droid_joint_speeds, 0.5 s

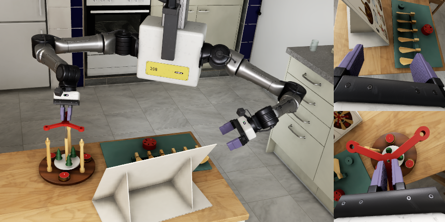R joints 91 61 -89 108 -107 66 36, 578 -309 236, 51 13 -85, 25 -97 0, 13. L joints 36 72 -35 108 120 -57 129, 485 322 212, 27 -79 -55, -93 -35 4, 94. Torso joints 469. Base. Camera 1898 264 1101, -86 -12 -50, -18 98 9

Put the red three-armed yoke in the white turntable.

[-0.08, -0.01, -0.02, 0.00, -0.06, -0.06, 0.02, 0.92, 0.00, 0.00, 0.00, 0.00, 0.00, 0.00, 0.00, 0.00, 0.000, 0.000, 0.000, 0.000]
